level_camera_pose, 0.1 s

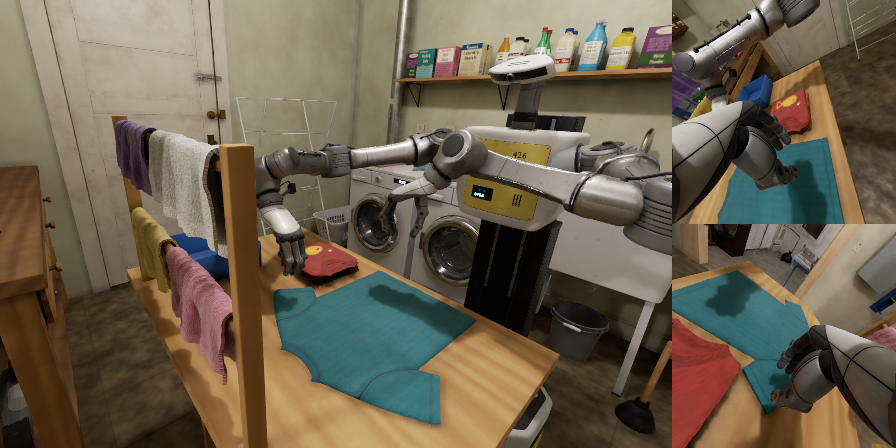R -97 368 706, 1 100 0, 62 0 -78, 33, tips 15 26 134, 25 75 135, 6 76 135, -11 76 131. L 180 283 749, 1 100 0, 91 0 -42, 34, tips 14 -26 134, 25 -76 135, 6 -75 135, -11 -76 131. Base. Camera 1252, 1 34 94, 100 -4 0
R476592426501600500562500422033t500500500i500500500m500500500r500500500 L545571437501600500591500458034t500500500i500500500m500500500r500500500 B500500500

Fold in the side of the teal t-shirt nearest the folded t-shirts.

R475595426500600500563500423033m500500501 L543579442500600500585500448034
